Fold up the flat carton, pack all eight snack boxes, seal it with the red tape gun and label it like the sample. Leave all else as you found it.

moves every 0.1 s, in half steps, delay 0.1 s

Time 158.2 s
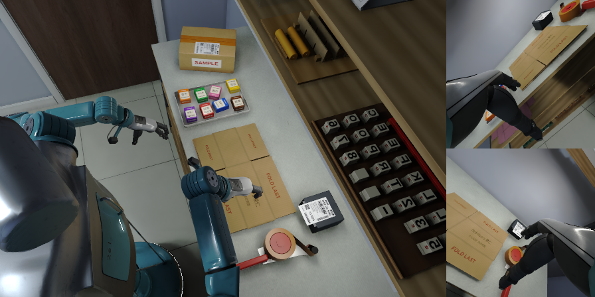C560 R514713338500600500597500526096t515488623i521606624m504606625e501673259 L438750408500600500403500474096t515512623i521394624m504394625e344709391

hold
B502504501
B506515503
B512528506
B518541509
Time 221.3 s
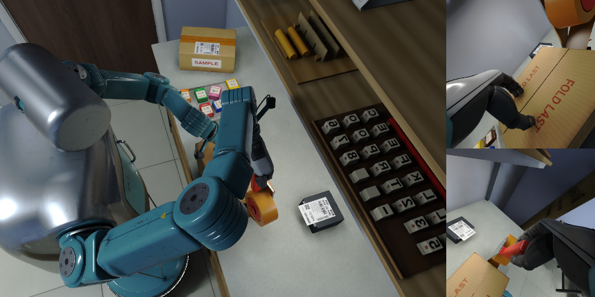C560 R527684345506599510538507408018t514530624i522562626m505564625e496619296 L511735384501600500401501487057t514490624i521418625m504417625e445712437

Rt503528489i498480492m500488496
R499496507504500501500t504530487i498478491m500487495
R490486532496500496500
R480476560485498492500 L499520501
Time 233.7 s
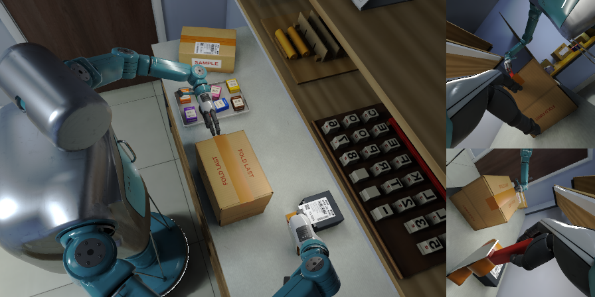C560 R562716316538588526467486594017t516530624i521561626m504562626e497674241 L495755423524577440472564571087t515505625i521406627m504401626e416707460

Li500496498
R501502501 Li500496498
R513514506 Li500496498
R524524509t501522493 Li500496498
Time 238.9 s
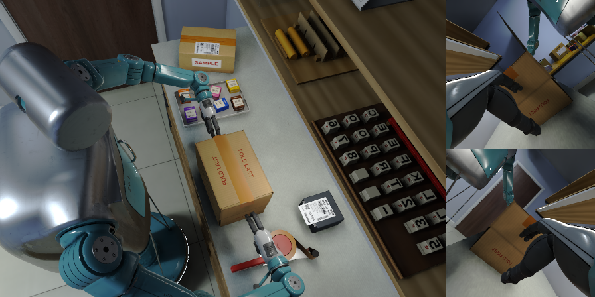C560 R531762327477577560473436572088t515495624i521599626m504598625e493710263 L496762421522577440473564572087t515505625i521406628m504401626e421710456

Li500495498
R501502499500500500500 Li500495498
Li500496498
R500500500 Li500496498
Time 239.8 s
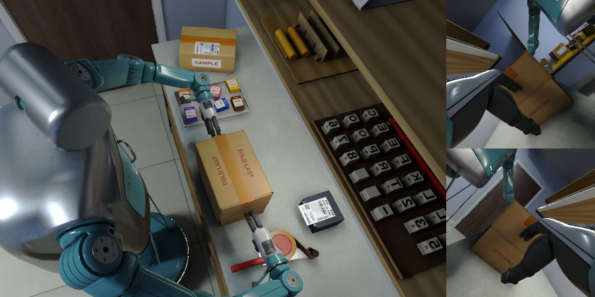C560 R531762329477577560473436572088t515495624i521599626m504598625e492710263 L497762420522577440473564572087t515505625i521406627m504401626e421711456

R494500516 L505500483i501496498
R495500514 L505500486i501495498
L505500491i500495498
R499500507 L503500494i500494498
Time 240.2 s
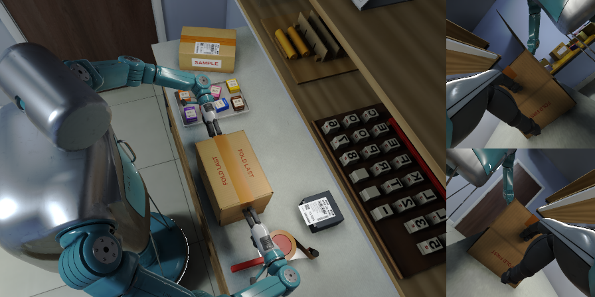C560 R530762331477577560473436572087t515495624i521597626m504598625e492711263 L498762417523577440473564572086t515505625i521407628m504403625e421711455

Li500493497
Ri500503499 Li500491496
R497498506499500504500i500504499m500502500 L501498496499500504500i500489494m500497500
R495476506495500523500 L500474494487500520500i500489493
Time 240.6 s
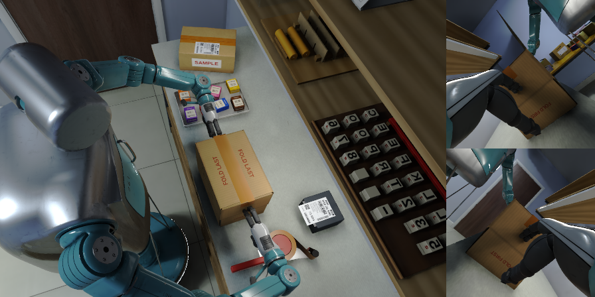C560 R530761331477576560474435572086t515495624i521595626m504597625e492711263 L498762417522576439473565571086t515505625i521405626m504403626e422711455

R492452506495502544500i501505499 L497450494475500537500i500488494
R488446508494502557500i501506499m500504500 L494448495468498547500m500496499e510500495
R485456508493504558500i501507499e500504508 L493458493467498551500i500493499e506510487
R485462508493506558500i500507498e492512506 L491464492467496551500i500495500e502516486
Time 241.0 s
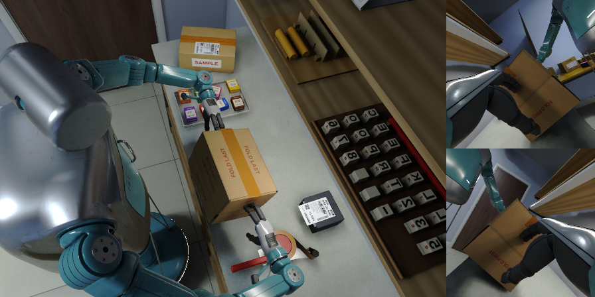C560 R527752332452566558500434575086t515495624i521596626m504597625e493710263 L496752416501566424452567557090t515505625i521400622m504401625e423711455

R485466508491506560500i500508498m501504500e486518501 L491464492468496550500i500496501e495518487
R482470508491508560500e483520495 L490470491470494551500i500495501e488518489
R482478508490508559500i501508498e477522493 L491478489471492552500i501494500m500498500e484518491
R482482508490510559500i501508498e475520488 L491484489471492552500i501493500e480518490
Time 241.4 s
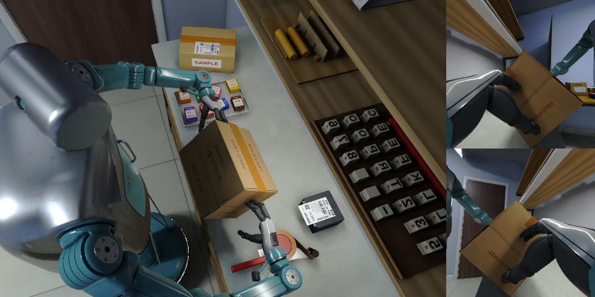C560 R523745332432545559531445578087t515495624i521597626m504598625e490713262 L493745415486544411427555539089t515505625i521402624m504400625e421715453

R482486511490510559500e471524484 L491488489471490552500e475522488
R482486511488512557500i500508498e468522479 L494488489474490552500m500500501e469516496
R482486511486512557500e468516473 L492488488476490554500m500502501e466514499
R482484511484512556500i500508498e465514470 L492486488477490555500e462510500
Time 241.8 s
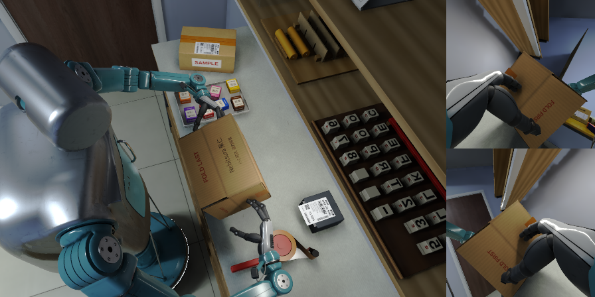C560 R521741333425519563557470577088t515495624i521599625m505599625e483717257 L492741415482519403408531523090t515505625i521400625m504400625e414718452

R484484512484512556500m500503499e466510469 L494484489478490553500m500502500e459504506
R485482513483512555500 L497482489480490555500e459502509
R488480513481512556500i501505499m499502500e476496464 L498482487480490555500i500497499e461496513
R489486515481510556500i501503499e477496468 L499488489481490556500e465486517
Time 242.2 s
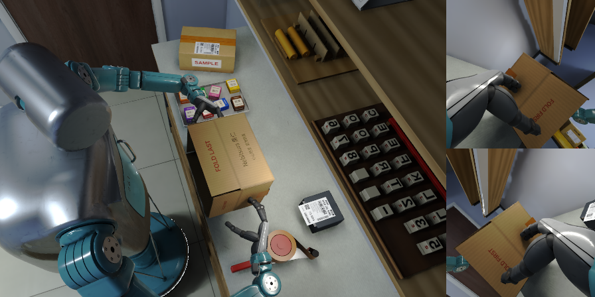C560 R519736334429498571571505571091t515495624i521602624m504601624e476718249 L491737414489497401401495511091t515505625i521397625m504402625e405718453

R491494516480510555500i501502500m499500501 L501494490484490556500i499500500
R492502517478510553500i501501500m499499501 L502502491484492556500i500501500
R495506517477512552500i501500500 L505506491486492557500i500502501
R498508517476510554500 L507508493486492557500i500503501m500499500
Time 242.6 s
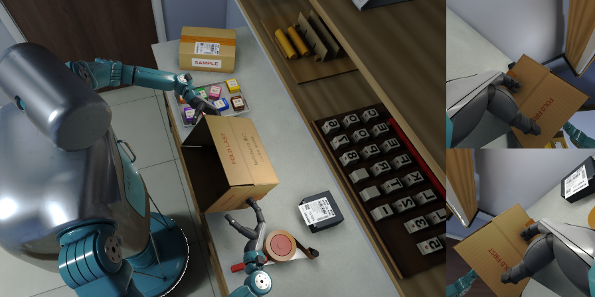C560 R519736336441485579568543559090t515496624i521602625m503599625e474715243 L492736414503484401410457505090t515505625i521397624m504402625e400713458

R499508518476510554500i501499500m501500500 L510508492488492557500i500504501
R502510518474508552500 L513512495488494557500
R505514518474508552500i500498501 L517516496488494557500i500504500
R508520521473508554500m501502501 L518522498490494559500i500504500m500497500
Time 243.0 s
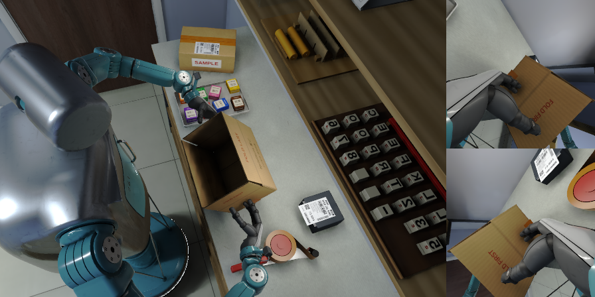C560 R521739339454481587550575542089t515496624i522601625m504598625e479708240 L495739415517481403434425503089t515505625i521400625m504403625e401707463

R510528522471506552500i499498501 L520526496493496558500m500497500
R512532522471504552500i499497500 L521532498493496558500i500500501e548480506
R512536522471504552500 L524536497493498558500m500498501e558486499
R515540522470504551500i500499500 L527538497491498560500i500499500e566494490
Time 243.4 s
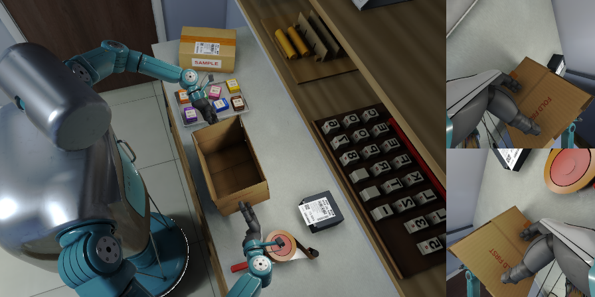C560 R524746343465486593519596521089t515495624i521598625m504600625e486704244 L500746416528487405471404505090t515505625i521402626m504400624e410703465

R515542522472502548500 L527540497493500556500
R508536518483500531500m500499501 L517536496495500536500m500501502
R501530511m500498501 L507532493m500503501
R496526507m500497501 L500528492
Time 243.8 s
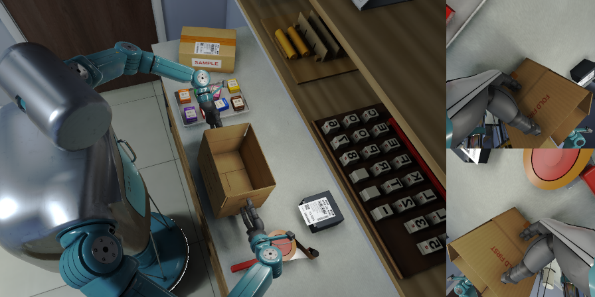C560 R527754345468493595498600507089t515495624i521598626m504601625e491704252 L504754417532493405498400507090t515505625i521402625m504398625e420703462

R496524504503500503500 L500524494m500504501
R501516496507500504500m500496501 L499516504493500499500
R506506484510500504500e496506502 L495506517490500496500m500503501
R509502473511500502500e497504497 L491502527490500496500
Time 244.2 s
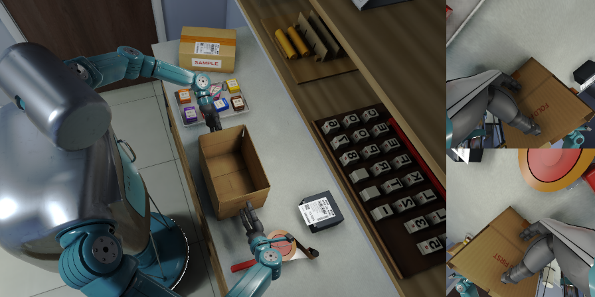C560 R527757343468489594496599510088t515495624i521598626m504598626e491707254 L503757418531489406496401510089t515505625i521401625m504402626e421706460

R510502471509500502500m500500499 L490502529490500496500m500500499
R506502481506500503500m500501499 L494502516m500499499
L497500506
hold
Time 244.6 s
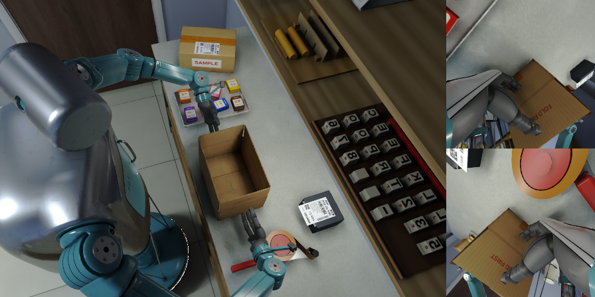C560 R529757339468484594495599515088t515495624i521598626m504598625e490707254 L501758422531484406495401515089t515505625i521401625m504402625e420707459

R500500500
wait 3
R500502500
hold
hold
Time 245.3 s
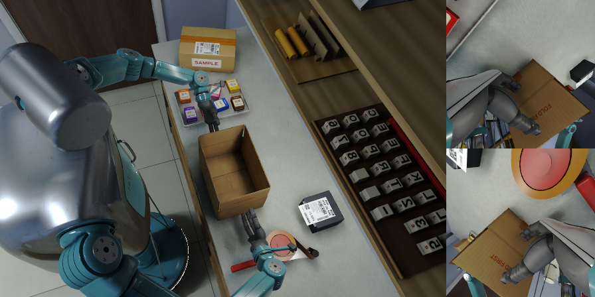C560 R529758339468484594495599515088t515495624i521598626m504598625e490708254 L502757422531484406495401515089t515505625i521401625m504401625e420707459

hold
R505464488t500506500i500496500m500495500 L495458514t500495500i500506500m500505500
R509428476500500497500 L491418530503502497500t500490500i500512500m500511500
R510410466499496489500t500506500i500496500m500495500 L488402540513512485500t500489500i500512500m500512500
R507418466498486479500t500506500i500496500m500495500 L486416536524524471500t500490500i500511500m500512500
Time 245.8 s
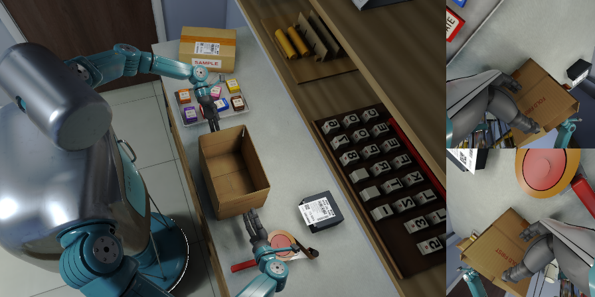C560 R530748336468485594497599515079t515500624i521594626m504594625e490701247 L500747426530486406493401513075t516499625i521410625m504408625e416700465

R510442471495474461500t500506500i500496500m500495500 L491446530538536456500t500492500i500505500m500505500e497458521
R507466477495464444500t500506500i500496500m500495500 L494476522547544445500t500497500i500503500m500504500e506468514
R505484483497460435500t500506500i500496500m500495500 L494490516550548440500t500498500
R501490487496458434500t500505500i500496500m500495500 L492492512550548440500i500502500
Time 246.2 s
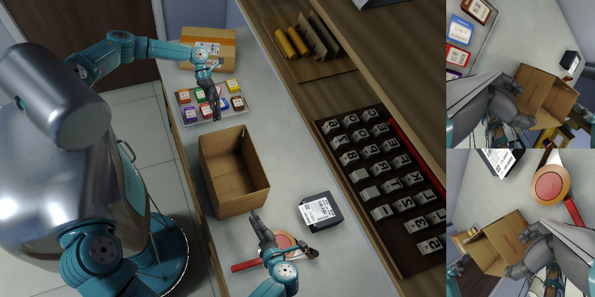C560 R531738330448502585526596513068t515507624i521590626m504589625e491695243 L497738432502509400461408491059t516491625i521417625m504416625e415693468

R498494487494460432500t500505500i500496500m500495500 L492492512551548441500t500490499i500508499m500504499
R498494487494460432500t500505500i500496500m500495500 L492492512551548441500t500501500i500501500m500501500
R497494489496460434500i500496500m500495500e496478483 L490494508550548440500t500491499i500505500m500503500
R497492489496460434500t500504500i500496500m500495500e495476479 L488494508550546440500t500503500i500496501m500498501
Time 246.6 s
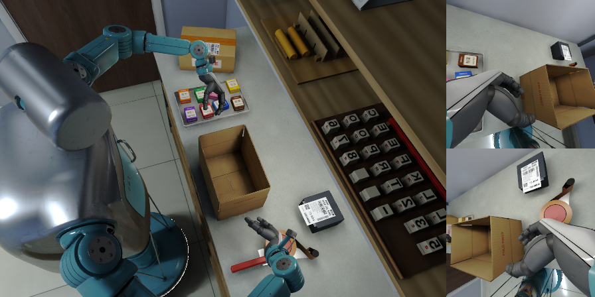C560 R530738326434535566563574524057t515513624i521585626m505583625e491691241 L495738434481549415422440483052t516487625i521421625m504419625e412690470

R494494489496460434500t500504500i500496500m500495500 L486494506550546440500
R492494488494460435500i500495500m500495500 L485494505551548441500m500498500
R492494488494460435500t500503500i500495500m500495500 L483496506551548441500
R491496486496460434500t500503500i500495500m500495500 L482498508551546441500
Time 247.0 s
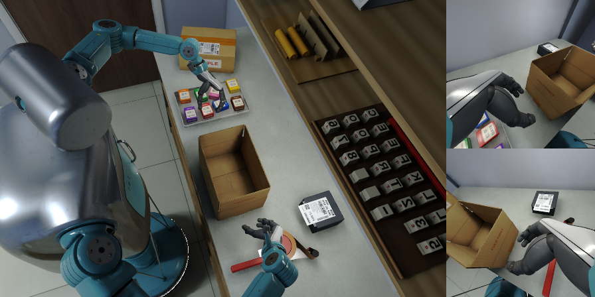C560 R529738323442568546581539543047t515517624i521580626m505577625e488687235 L492738437486583446401484501055t515488624i521418626m504418626e402686473

R490496488496460434500t500503500i500495500m499495500 L487502515552544440500
R488496486494460432500t500503500i500495500m499495500 L497506527550538443500
R488498486493460434500t500504500i500494500m500495500 L524516551535510464500
R488498486494460435500i500494500m500495500 L547524573515482487500e518510498
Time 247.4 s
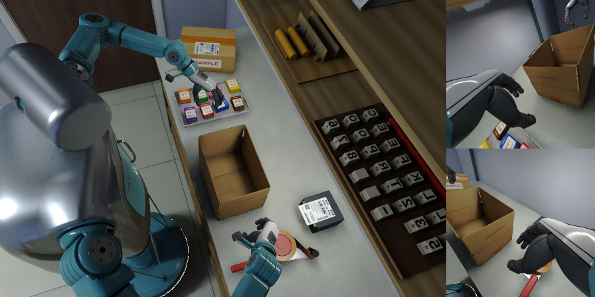C560 R528738320472592529575502566038t515520624i521574626m504571625e483684229 L492739443513597480406519529055t515488624i521418626m504418625e394683473

R494490489501458436500t500504500i500494500m500495500 L565528583499462504500
R500480492510456441500t500504500i500494500m500495500 L568526583489454515500
R510468495516458458500t500504500i500494500m500495500 L560524571487454515500
R520456502521464471500t500504500i500494500m500495500 L552520561488458513500
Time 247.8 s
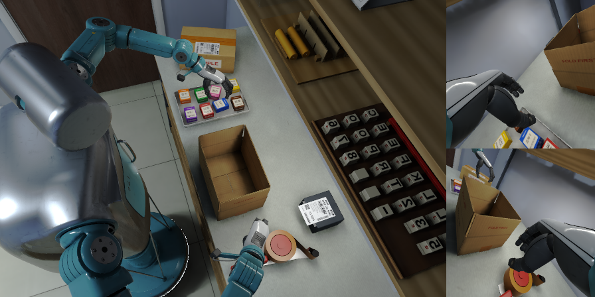C560 R528735317506596529545472585027t515524624i521567626m504565625e477680224 L504745460514597483401515504055t515488624i521418626m504418625e405689472

R527448506526466478500t500504500i500494500m500495500e496524504 L549520559488462513500
R532438510532462483500t500504500i500494500m500495500e504546517 L557522568487458515500
R533432511536462487500t500504500i500494500m500495500 L560524571487454515500
R524450509527474492500t500505500i500494500m500495500 L540516548492468512500
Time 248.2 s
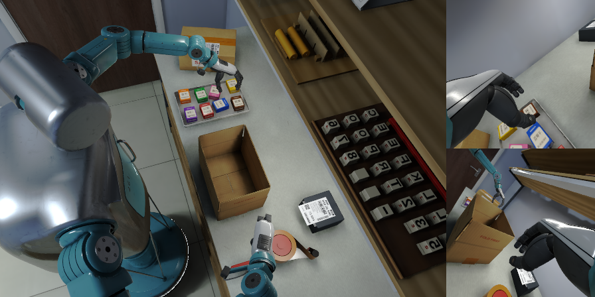C560 R534723320509587549518450585016t515528624i521560626m504559625e478687227 L516749473510597477404504474055t515488624i521418626m504418625e419693467

Rt500505500i500494500m500495500 L516506518
Rt500505500i500493500m500495500 L500500503
Rt500505500m500495500
Rt500505500
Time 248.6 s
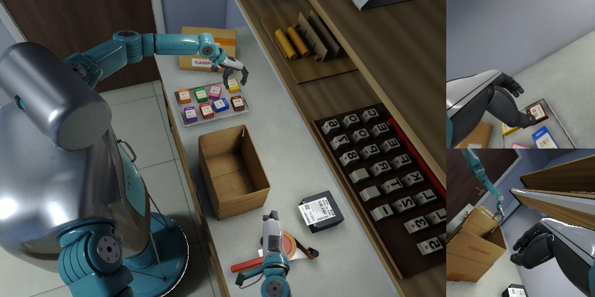C560 R536718321507582557510443581004t516534624i521553626m504553626e479689228 L519750477509597476407500464055t515488624i521418626m504418625e422693466

Rt500505500
Rt500505500 L501500499
Rt500505500
Rt500501499i500499499
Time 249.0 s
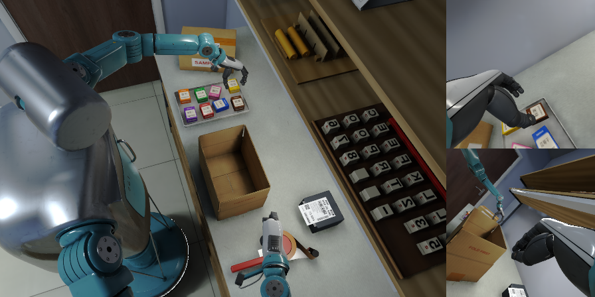C560 R536718321507582557510443582000t516539625i521551626m504550625e479689228 L519751477509597476407500464055t515488624i521418626m504418625e422693466

Rt501510496i499493497m500497498
Rt502521491i498485493m501493496
Rt501517494i499489495m501495497
Rt501507498i501494498m500499500 B499504496
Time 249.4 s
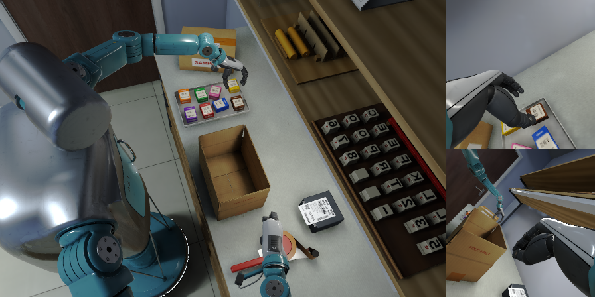C560 R536718321507582557510443582000t514542623i518551625m504548624e479689228 L519751477509597476407500464055t515488624i521418626m504418625e422693466

Rt501501500i504498500m499501501 B496516484
Rt501501499 B493529471
B491536464
B492531469
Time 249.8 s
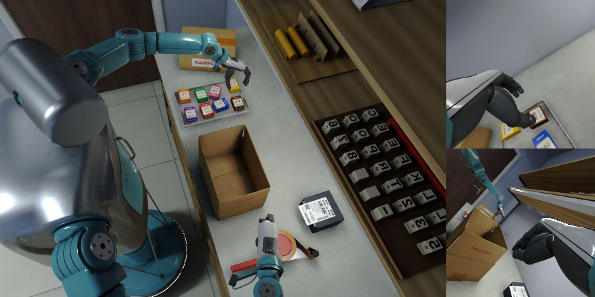C560 R530718320510582556515443581000t515541624i521551626m504549625e465689232 L523751477508597476405500470055t515488624i521418626m504418625e426693474

Rm501500500 B495518482
hold
hold
L501500499
